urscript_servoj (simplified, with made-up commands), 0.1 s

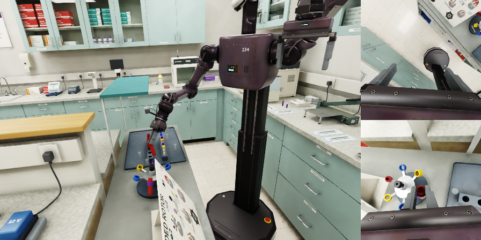R joints -2 35 -10 104 -31 -49 78, 548 -270 197, 63 3 -78, -27 -93 -26, 18. L joints -7 144 20 100 -84 54 117, 421 353 608, 0 0 -100, 0 -100 0, 110. Torso joints 941. Base. Camera 1098 518 684, -66 -66 -36, -70 72 -5
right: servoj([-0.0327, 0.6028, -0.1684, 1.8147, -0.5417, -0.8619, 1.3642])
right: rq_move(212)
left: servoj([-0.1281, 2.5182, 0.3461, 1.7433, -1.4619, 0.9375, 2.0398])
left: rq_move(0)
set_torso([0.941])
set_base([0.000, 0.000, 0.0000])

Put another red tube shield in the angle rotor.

right: servoj([0.0961, 0.4978, -0.2102, 1.7282, -0.6262, -0.8783, 1.4156])
right: rq_move(233)
left: servoj([-0.1276, 2.5182, 0.3456, 1.7428, -1.4627, 0.9386, 2.0385])
